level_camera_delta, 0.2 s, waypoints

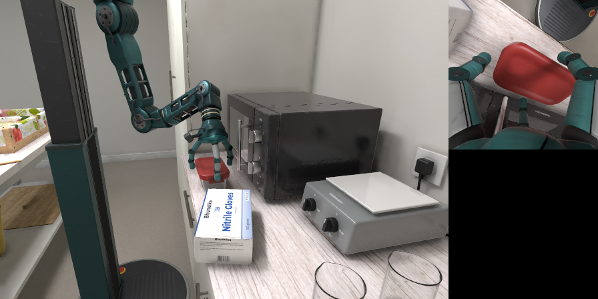R -37 330 791, 1 100 0, -22 0 98, 125, tips 0 -69 153, 62 36 152, -62 36 153. Camera 403, 0 32 95, 100 0 0

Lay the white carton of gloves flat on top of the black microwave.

R499461487499497500522t500483498i515509497m485509497
